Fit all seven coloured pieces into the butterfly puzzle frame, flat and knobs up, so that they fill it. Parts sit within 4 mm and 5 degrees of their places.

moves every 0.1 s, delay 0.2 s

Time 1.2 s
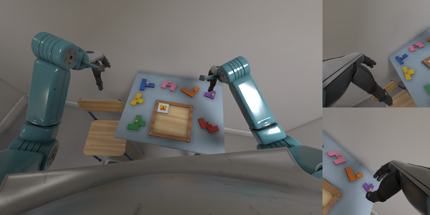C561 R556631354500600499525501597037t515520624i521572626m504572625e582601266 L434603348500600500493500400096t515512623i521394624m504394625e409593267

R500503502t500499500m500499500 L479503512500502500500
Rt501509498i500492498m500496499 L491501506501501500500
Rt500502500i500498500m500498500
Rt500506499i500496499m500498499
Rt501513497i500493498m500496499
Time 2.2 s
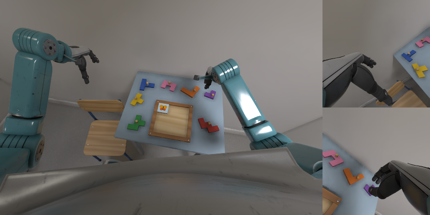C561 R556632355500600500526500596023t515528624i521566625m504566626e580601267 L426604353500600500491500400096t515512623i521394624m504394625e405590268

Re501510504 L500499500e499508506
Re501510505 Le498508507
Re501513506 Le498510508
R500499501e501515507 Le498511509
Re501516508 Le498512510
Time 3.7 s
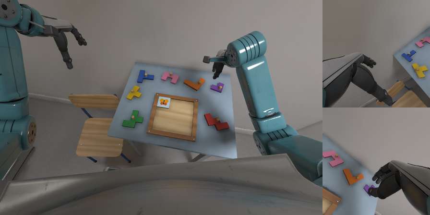C561 R557602348500600500526500597024t515527624i521566625m504566626e582595273 L427574346500600500491500400096t515512623i521394624m504394625e404578277

Re499515514 Le500510514
Re499512512 Le500508512
R500501501e499509510 Le500506509
Re499507507 L500501500e499505507
Le499503505
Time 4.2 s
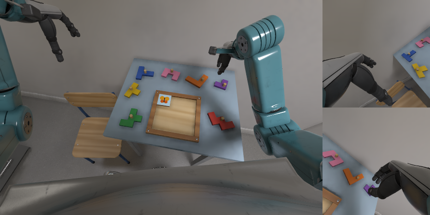C561 R557593345500600500526500597024t515527624i521566625m504566626e582593277 L427565343500600500491500400096t515512623i521394624m504394625e404574281

hold
hold
hold
hold
hold
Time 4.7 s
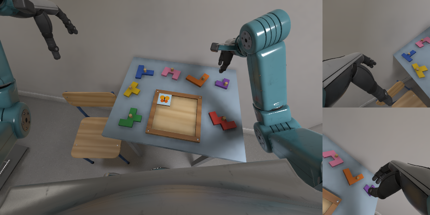C561 R557592345500600500526500597024t515527624i521566625m504566626e582593278 L427564342500600500491500400096t515512623i521394624m504394625e403573282

hold
R499504502500503501500
R498509505500508501500
R496520512500518500500
R494530520501527500500
R493538526501534500500
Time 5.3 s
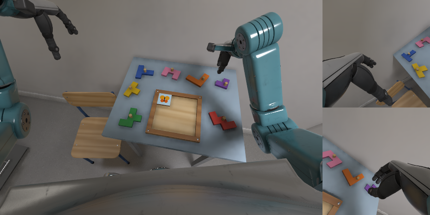C561 R556597347499600500539501592024t515527624i521566625m504566626e578594278 L427564342500600500491500400096t515512623i521394624m504394625e403574282

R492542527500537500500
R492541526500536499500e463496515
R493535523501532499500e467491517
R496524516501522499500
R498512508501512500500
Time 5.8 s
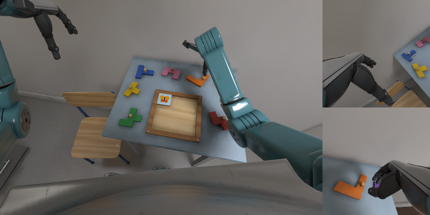C561 R552618361500600499588501548024t515527624i521566625m504566626e560592285 L427564342500600500491500400096t515512623i521394624m504394625e403573282

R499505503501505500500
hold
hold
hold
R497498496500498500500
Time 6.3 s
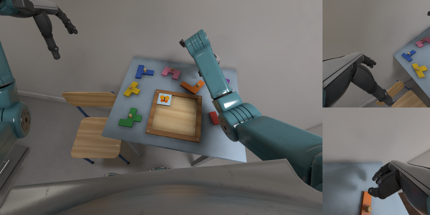C561 R552620363500600500591500541024t515527624i521566625m504566626e556591287 L427564342500600500491500400096t515512623i521394624m504394625e403573282

R493495491500496500500
R487494481500492500500
R482495474500489500500
R484500477500490500500
R490505486500493500500
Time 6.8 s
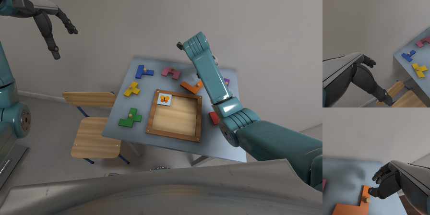C561 R545618354500600501585500553024t515527624i521566625m504566626e557595281 L427564342500600500491500400096t515512623i521394624m504394625e403573282

R496507494
R499505498
R500503500
hold
hold
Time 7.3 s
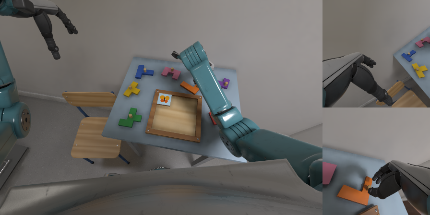C561 R544620352500600501583500556024t515527624i521566625m504566626e557598278 L427564342500600500491500400096t515512623i521394624m504394625e403573282

hold
R500502500
R500506500
R500514500
R500518500t500504500i500498500m500497500
R500515500t500506500i500496500m500494500
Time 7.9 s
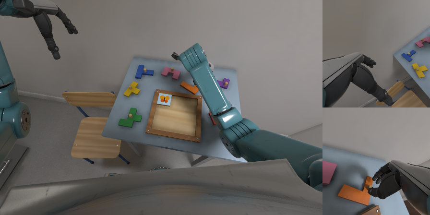C561 R544623352500600501583500556024t515527624i521566625m504566626e557598277 L427564342500600500491500400096t515512623i521394624m504394625e403573282

R500509500
R500505500t500505500i500496500m500494500
Rt500504500i500496500m500494500
Rt500504500i500496501m500494500
R500500500t500500499i500496500m500499499
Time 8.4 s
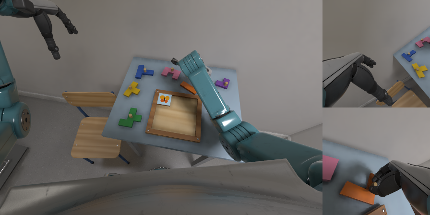C561 R544628352500600501583500556011t515534625i521561625m504558626e557599275 L427564342500600500491500400096t515512623i521394624m504394625e403573282

Ri500495500
Ri500494500m500500499
Rt500501500i500499500
Rt500506499i500498498m500498499
Rt501508498i500498498m500497499
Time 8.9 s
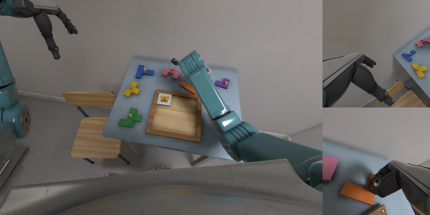C561 R544628352500600501583500556009t515533624i521555626m504558625e557599275 L427564342500600500491500400096t515512623i521394624m504394625e403573282

Rt501506499
R500499500
R500495500t500505499
R500489500500499500500
R499477499500497500500
